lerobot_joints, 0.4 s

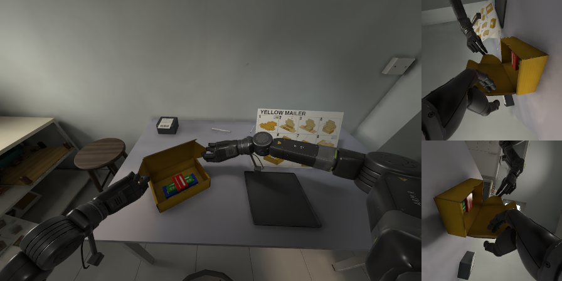R joints 76 59 -87 101 -31 27 37, 533 -132 159, 75 45 -49, -44 89 13, 27, tips 15 25 124, 24 68 125, 6 68 125, -10 40 66, -22 39 60. L joints 11 46 -21 136 34 -42 -49, 454 152 157, 88 2 -48, -11 98 -15, 27, tips 15 -26 124, 23 -67 125, 6 -69 125, -10 -41 66, -21 -39 60. Torso joints 245. Base. Head -15 36. Camera 119 -22 592, 74 -20 -65, -25 -97 2
{"right_j1.pos": 76.4, "right_j2.pos": 59.5, "right_j3.pos": -86.9, "right_j4.pos": 101.1, "right_j5.pos": -30.7, "right_j6.pos": 27.4, "right_j7.pos": 36.8, "right_grip.pos": 28, "right_thumb_x.pos": 15.1, "right_thumb_y.pos": 25.5, "right_thumb_z.pos": 124.3, "right_index_x.pos": 23.6, "right_index_y.pos": 68.1, "right_index_z.pos": 125.2, "right_middle_x.pos": 6.5, "right_middle_y.pos": 67.5, "right_middle_z.pos": 125.5, "right_ring_x.pos": -10.0, "right_ring_y.pos": 40.3, "right_ring_z.pos": 66.4, "right_little_x.pos": -21.5, "right_little_y.pos": 39.3, "right_little_z.pos": 59.9, "left_j1.pos": 11.2, "left_j2.pos": 46.2, "left_j3.pos": -20.6, "left_j4.pos": 135.9, "left_j5.pos": 33.8, "left_j6.pos": -41.8, "left_j7.pos": -48.8, "left_grip.pos": 28, "left_thumb_x.pos": 15.4, "left_thumb_y.pos": -26.3, "left_thumb_z.pos": 124.0, "left_index_x.pos": 23.3, "left_index_y.pos": -67.1, "left_index_z.pos": 125.2, "left_middle_x.pos": 5.9, "left_middle_y.pos": -69.0, "left_middle_z.pos": 124.7, "left_ring_x.pos": -10.1, "left_ring_y.pos": -40.5, "left_ring_z.pos": 66.2, "left_little_x.pos": -21.4, "left_little_y.pos": -39.4, "left_little_z.pos": 59.9, "t1.pos": 244.6, "forward.pos": 0.0, "left.pos": 0.0, "turn_left.pos": 0.0, "pan.pos": -14.6, "tilt.pos": 35.6}

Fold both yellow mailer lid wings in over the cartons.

{"right_j1.pos": 77.7, "right_j2.pos": 54.6, "right_j3.pos": -87.8, "right_j4.pos": 97.2, "right_j5.pos": -31.6, "right_j6.pos": 26.4, "right_j7.pos": 38.5, "right_grip.pos": 5, "right_thumb_x.pos": 16.1, "right_thumb_y.pos": 36.7, "right_thumb_z.pos": 121.5, "right_index_x.pos": 23.1, "right_index_y.pos": 62.0, "right_index_z.pos": 123.8, "right_middle_x.pos": 6.0, "right_middle_y.pos": 61.7, "right_middle_z.pos": 123.3, "right_ring_x.pos": -10.0, "right_ring_y.pos": 40.3, "right_ring_z.pos": 64.1, "right_little_x.pos": -21.2, "right_little_y.pos": 39.3, "right_little_z.pos": 58.1, "left_j1.pos": 17.4, "left_j2.pos": 42.7, "left_j3.pos": -24.4, "left_j4.pos": 131.6, "left_j5.pos": 33.9, "left_j6.pos": -43.5, "left_j7.pos": -49.8, "left_grip.pos": 25, "left_thumb_x.pos": 14.9, "left_thumb_y.pos": -26.5, "left_thumb_z.pos": 123.9, "left_index_x.pos": 23.4, "left_index_y.pos": -66.9, "left_index_z.pos": 125.4, "left_middle_x.pos": 5.9, "left_middle_y.pos": -67.1, "left_middle_z.pos": 125.0, "left_ring_x.pos": -10.0, "left_ring_y.pos": -40.3, "left_ring_z.pos": 66.2, "left_little_x.pos": -21.2, "left_little_y.pos": -39.4, "left_little_z.pos": 59.0, "t1.pos": 244.6, "forward.pos": -0.1, "left.pos": 0.0, "turn_left.pos": 0.0, "pan.pos": -14.5, "tilt.pos": 35.6}
